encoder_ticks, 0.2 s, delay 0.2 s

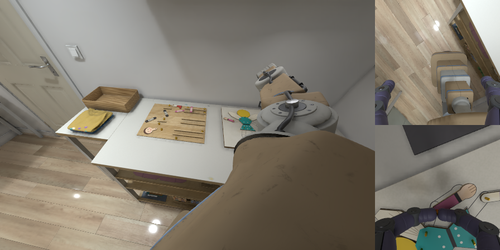R joints 66 78 -115 16 -70 38 -61, 80 -783 54, -14 -3 -99, -13 99 -1, 0, tips 0 -9 129, 0 7 130. L joints 155 0 -137 82 -57 70 -106, 386 144 409, 0 0 -100, 0 -100 0, 126, tips 0 75 146, 0 -74 147. Torso joints 513. Base. Head -50 45. Camera 72 -66 585, 45 -54 -71, -77 -64 0
2794,2933,741,2232,1251,2476,1358,0,0,-9,129,0,7,130,3816,2048,489,2980,1395,2840,846,126,0,75,146,0,-74,147,513,0,0,2048,1478,2560

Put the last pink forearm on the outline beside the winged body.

2791,2934,741,2234,1255,2478,1361,0,0,-2,125,0,-5,122,3818,2047,493,2982,1394,2840,849,126,0,75,146,0,-74,147,513,0,0,2048,1480,2560
